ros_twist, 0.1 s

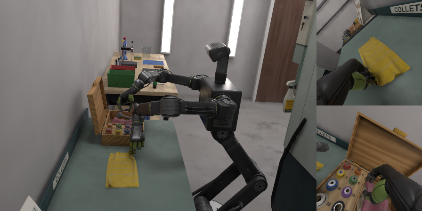R 553 -59 162, 1 21 -98, 100 -4 0, 29, tips 15 25 124, 24 69 125, 6 68 125, -10 40 66, -21 39 59. L 497 209 33, 1 2 -100, -2 -100 -2, 0, tips 15 -42 125, 24 -50 126, 7 -47 126, -10 -40 64, -21 -39 58. Base. Camera 496 1540 792, -8 -93 -35, -100 6 7

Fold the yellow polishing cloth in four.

right_twist: {linear: {x: 0.000, y: 0.000, z: 0.000}, angular: {x: 0.00, y: 0.00, z: 0.00}}
right_gripper: {position: 0.029}
right_thumb: {thumb_x: 0.000, thumb_y: 0.000, thumb_z: 0.000}
right_index: {index_x: 0.000, index_y: 0.000, index_z: 0.000}
right_middle: {middle_x: 0.000, middle_y: 0.000, middle_z: 0.000}
right_ring: {ring_x: 0.000, ring_y: 0.000, ring_z: 0.000}
right_little: {little_x: 0.000, little_y: 0.000, little_z: 0.000}
left_twist: {linear: {x: 0.000, y: 0.000, z: 0.000}, angular: {x: 0.00, y: 0.00, z: 0.00}}
left_gripper: {position: 0.000}
left_thumb: {thumb_x: 0.000, thumb_y: 0.000, thumb_z: 0.000}
left_index: {index_x: 0.000, index_y: 0.000, index_z: 0.000}
left_middle: {middle_x: 0.000, middle_y: 0.000, middle_z: 0.000}
left_ring: {ring_x: 0.000, ring_y: 0.000, ring_z: -0.013}
left_little: {little_x: 0.000, little_y: -0.016, little_z: -0.017}
cmd_vel: {linear: {x: 0.000, y: 0.000}, angular: {z: 0.00}}
